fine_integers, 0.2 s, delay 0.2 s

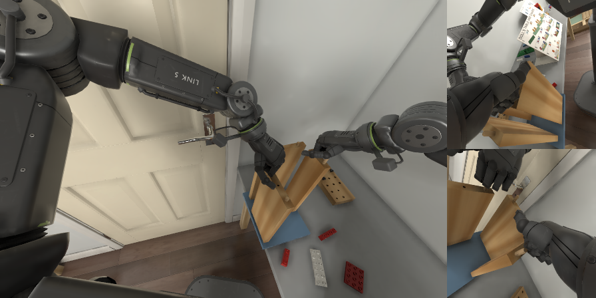R 438 -218 1051, 2 1 -100, 67 74 2, 0, tips 62 72 57, 17 35 53, 5 32 56, -8 32 49, -17 32 46. L 376 -67 1049, 0 -3 -100, 43 90 -2, 0, tips 61 -72 58, 17 -35 53, 4 -33 53, -8 -31 49, -18 -31 46. Base. Camera 127 9 1398, 68 8 -73, 12 -99 0
43837,-21803,105125,11194,29214,216,0,6186,7230,5744,1714,3538,5321,506,3210,5622,-837,3189,4934,-1734,3160,4569,37625,-6661,104942,6826,30594,-417,0,6148,-7196,5761,1749,-3528,5299,366,-3323,5292,-811,-3137,4937,-1783,-3141,4589,0,0,0

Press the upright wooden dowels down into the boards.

43854,-21920,107681,11220,29316,64,0,6130,7164,5804,1736,3500,5362,484,3382,5401,-850,3186,4903,-1715,3153,4583,38402,-6627,106896,6904,30695,16,0,6165,-7157,5843,1747,-3526,5298,606,-3487,5636,-812,-3136,4930,-1776,-3134,4592,-13,1,3
